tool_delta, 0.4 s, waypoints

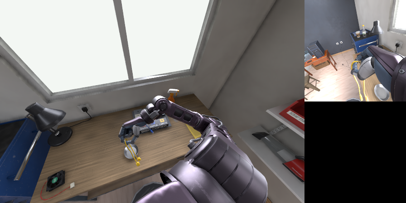R -98 390 150, -20 58 -79, -97 -1 24, 0, tips 14 36 91, 16 43 92, 6 38 53, -8 36 47, -18 35 43. Base. Head -39 46. Camera 810, 0 72 69, 100 0 0

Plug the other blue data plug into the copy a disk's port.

R463500526500500500501t504518488i504484487r500500500l501499501 B500500500
